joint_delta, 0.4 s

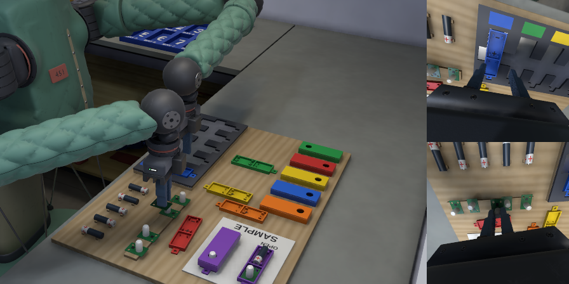R joints 100 72 -91 119 -84 96 -135, 641 -415 896, 1 0 -100, -4 100 0, 13. L joints 103 8 -95 104 102 -84 87, 604 -222 887, 0 0 -100, 12 99 0, 50. Torso joints 470. Camera 1011 -1269 1579, -26 83 -50, 95 32 4

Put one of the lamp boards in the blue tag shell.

R504427506540519494614495 L494554491434498482382499
